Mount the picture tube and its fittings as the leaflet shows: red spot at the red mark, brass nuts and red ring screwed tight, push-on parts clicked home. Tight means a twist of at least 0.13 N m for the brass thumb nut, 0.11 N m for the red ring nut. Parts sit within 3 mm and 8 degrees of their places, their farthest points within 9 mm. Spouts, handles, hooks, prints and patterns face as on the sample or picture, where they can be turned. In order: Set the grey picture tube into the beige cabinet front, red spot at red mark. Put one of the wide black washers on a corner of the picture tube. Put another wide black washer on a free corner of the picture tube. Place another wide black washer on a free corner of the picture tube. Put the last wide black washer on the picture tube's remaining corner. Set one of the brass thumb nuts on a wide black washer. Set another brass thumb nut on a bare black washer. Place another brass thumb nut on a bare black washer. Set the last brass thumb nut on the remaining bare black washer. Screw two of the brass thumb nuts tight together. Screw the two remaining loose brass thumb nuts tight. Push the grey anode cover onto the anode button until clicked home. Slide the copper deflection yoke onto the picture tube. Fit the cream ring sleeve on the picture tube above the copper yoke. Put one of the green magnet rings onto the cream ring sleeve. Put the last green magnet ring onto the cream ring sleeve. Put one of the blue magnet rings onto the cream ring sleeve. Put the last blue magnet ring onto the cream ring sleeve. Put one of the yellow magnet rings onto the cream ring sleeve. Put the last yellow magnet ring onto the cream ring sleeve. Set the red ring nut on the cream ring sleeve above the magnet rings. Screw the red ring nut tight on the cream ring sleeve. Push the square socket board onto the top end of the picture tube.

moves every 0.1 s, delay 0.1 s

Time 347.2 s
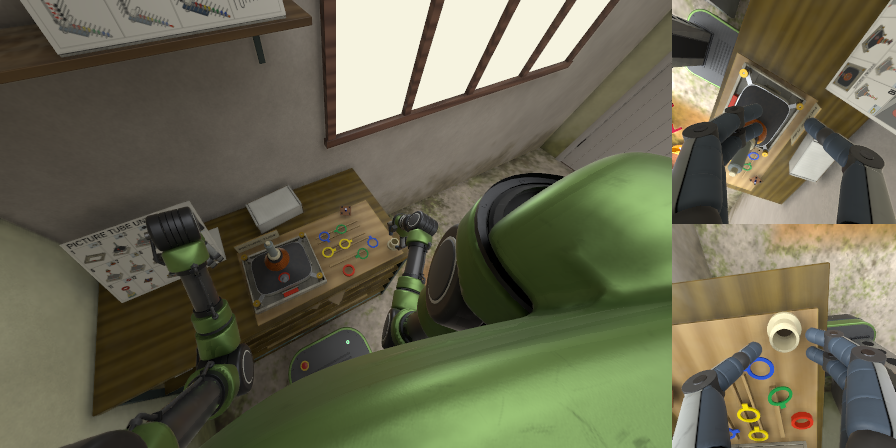C558 R567716362500600500542500409048t500467645i512532646m488532647e545658265 L409653319500600500422500563046t500531645i512469647m488469646e440654245

R500518499t500505499i500495499m500495499
R500511499t500498501i500501501m500501501
hold
Rt500498501
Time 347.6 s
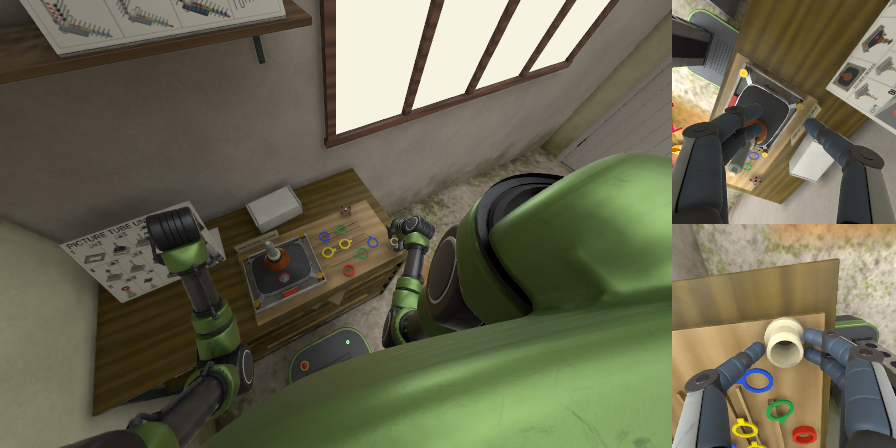C558 R567723362500600500542500409041t500470644i512529646m488529646e546658265 L409653319500600500422500563046t500531645i512469647m488469646e440654245

hold
hold
Rt500505500i500495500m500494500
hold
Rt500505500i500494500m500494500
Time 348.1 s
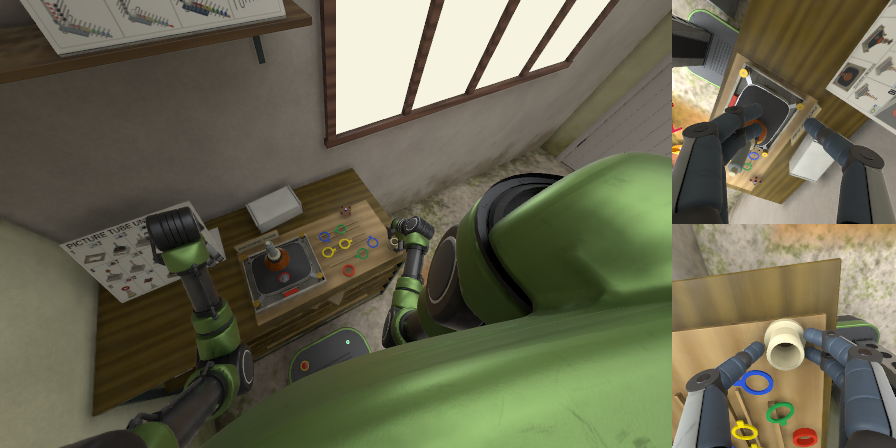C558 R567723362500600500542500409040t500471645i512528647m488528647e546658265 L409653319500600500422500563046t500531645i512469647m488469646e440654245

Rt500505500i500495500m500494500
Rt500505500i500495500m500494500
Rt500505500i500494500m500494500
Rt500504499i500496499m500496499
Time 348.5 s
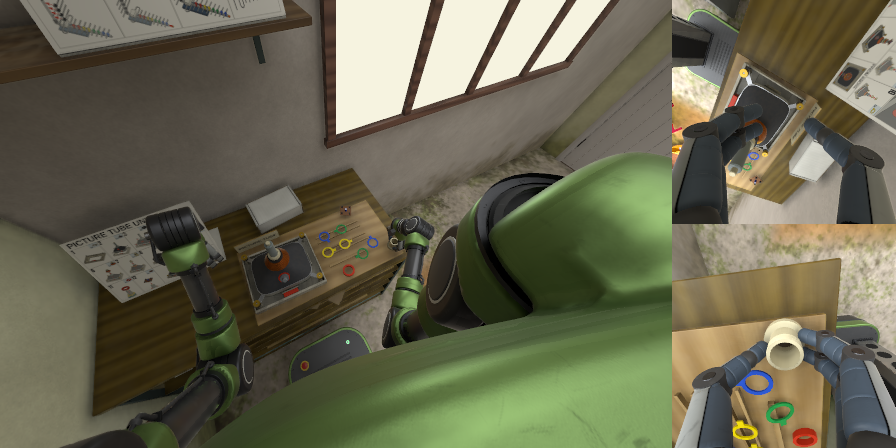C558 R567723362500600500542500409030t500475646i512523647m488522647e546658265 L409653319500600500422500563046t500531645i512469647m488469646e440654245

Rt500514495i500489496m500489496
Rt500524490i500482493m500482493
Rt500526488i500480492m500479492
Rt500526488i500479492
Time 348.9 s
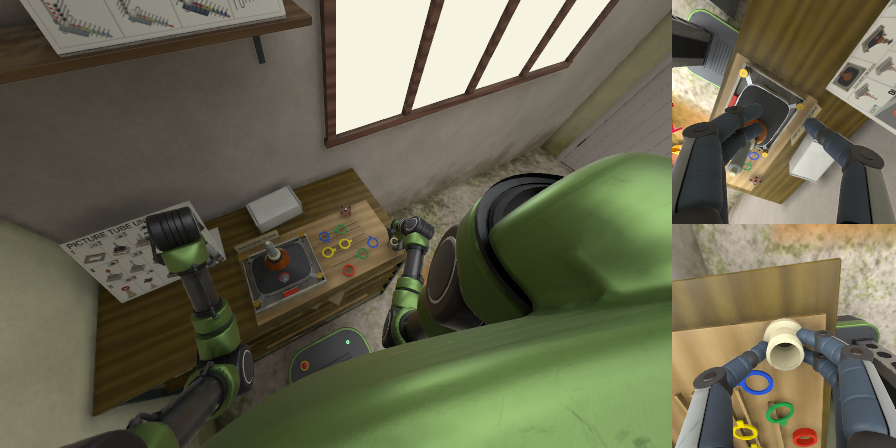C558 R567723362500600500542500409027t500478645i512522647m488521647e546658265 L409653319500600500422500563046t500531645i512469647m488469646e440654245

Rt500525489m500478491
hold
hold
R500491499
R498482498
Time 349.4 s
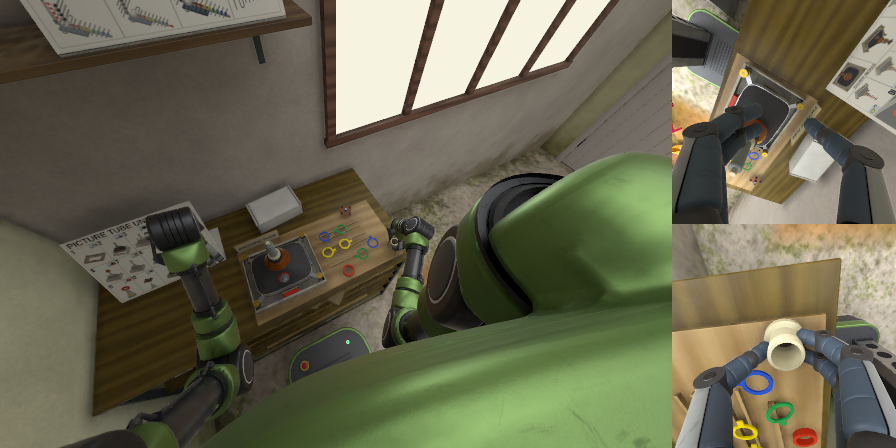C558 R567723362500600500542500409026t500478644i512522647m488521647e546658265 L409653319500600500422500563046t500531645i512469647m488469646e440654245

R491470496500497500500
R481462493500494500500
R467460489500489500500
R454461485500485500500
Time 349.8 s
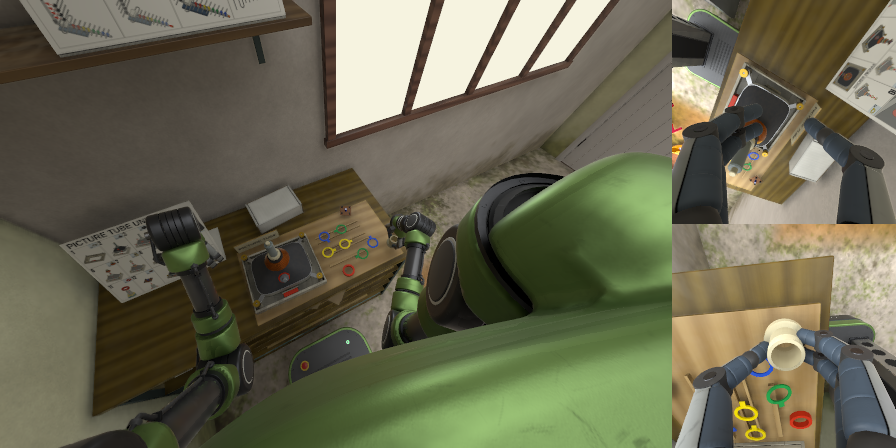C558 R564714361500600500545500411026t500478644i512522647m488521647e545658263 L409653319500600500422500563046t500531645i512469647m488469646e440654245

R445464482500482500500
R442466481500481501500
R441467480500481501500
R441467480500481501500
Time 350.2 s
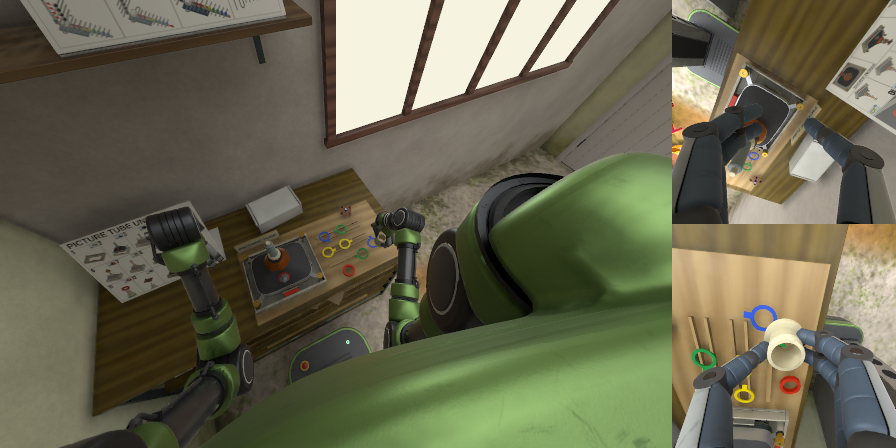C558 R544702356501600500563500423026t500478644i512522647m488521647e545657256 L409653319500600500422500563046t500531645i512469647m488469646e440654245

R441467480500480501500
R441467480499480501500
R441466481499479501500
R441466481500479501500
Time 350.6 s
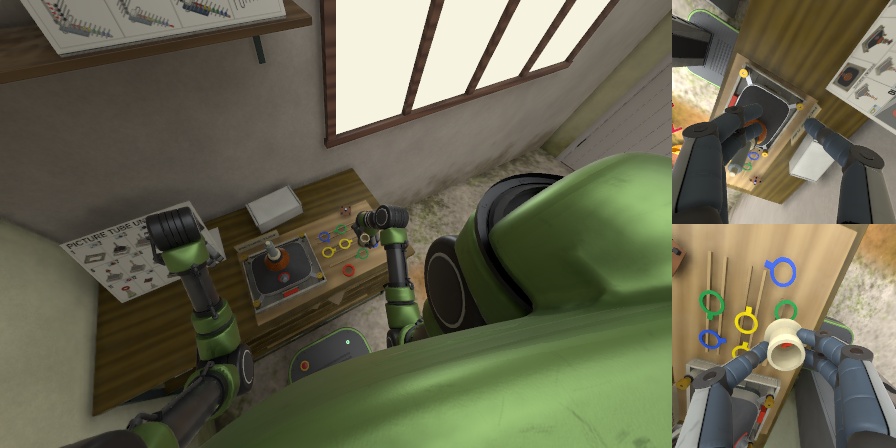C558 R525691350501600500579500438026t500478644i512522647m488521647e548657255 L409653319500600500422500563046t500531645i512469647m488469646e440654245

R440466481500479501500
R440467481500480501500
R440467481500480500500
R440467481499480500500
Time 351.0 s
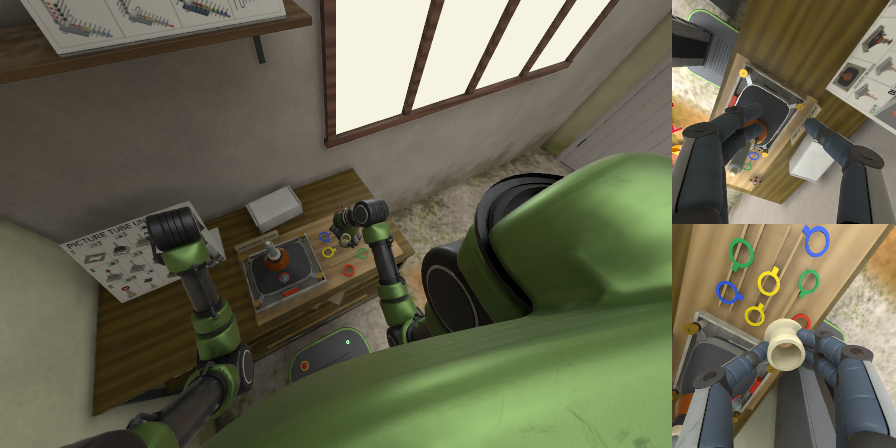C558 R506681344501600501591500458026t500478644i512522647m488521647e549657261 L409653319500600500422500563046t500531645i512469647m488469646e440654245

R440466481499481501500
R440466481499481501500
R440466481500482501500t500524490i500478492
R441466480500482501500
